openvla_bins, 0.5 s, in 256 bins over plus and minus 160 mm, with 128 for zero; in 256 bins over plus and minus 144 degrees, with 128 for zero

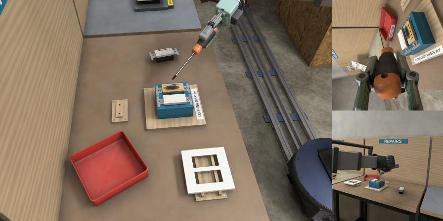R 114 -210 833, -61 78 -15, 16 30 94, 32. Base. Camera 700, 0 -63 -77

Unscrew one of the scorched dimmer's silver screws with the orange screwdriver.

112 133 95 128 165 119 0 128 128 128
